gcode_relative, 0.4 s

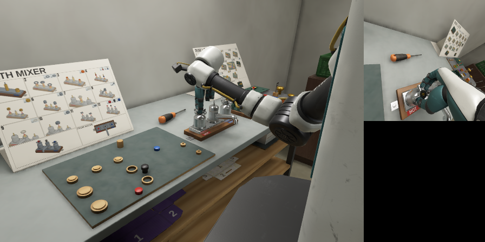R 485 -567 106, -1 2 -100, 52 -85 -2, 25, tips 15 26 124, 23 66 126, 7 67 126, -10 43 56, -22 42 51. Base. Camera 79 219 434, 48 -78 -39, -85 -53 2

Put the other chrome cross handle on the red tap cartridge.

G91 G1 X-0.3 Y0.1 Z-0.9 A0.0 B0.0 C0.0 S27.7
M100 (thumb) -0.5 -13.9 2.9
M100 (index) 0.5 7.2 1.6
M100 (middle) 0.3 7.6 1.5
